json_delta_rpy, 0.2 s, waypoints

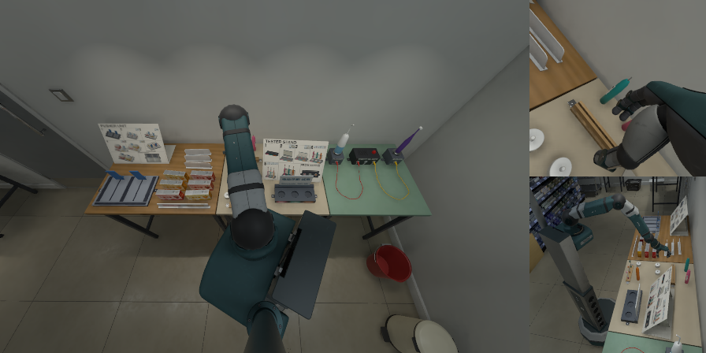R 462 -492 201, -1 0 -100, 62 -78 0, 60, tips 15 9 124, 24 84 125, 6 85 125. Base. Head -64 57. Camera -31 110 1098, 24 -48 -84, -90 -44 0

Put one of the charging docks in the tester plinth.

{"arm": {"position": {"x": -8.8, "y": 8.9, "z": -32.1}, "rotation": {"roll": 0.0, "pitch": 0.0, "yaw": -0.5}, "thumb": {"thumb_x": 0.1, "thumb_y": 0.0, "thumb_z": 0.0}, "index": {"index_x": 0.0, "index_y": 0.2, "index_z": 0.0}, "middle": {"middle_x": 0.0, "middle_y": 0.1, "middle_z": 0.0}}, "base": {"forward": 0.2, "left": 0.0, "turn_left": 0.0}}
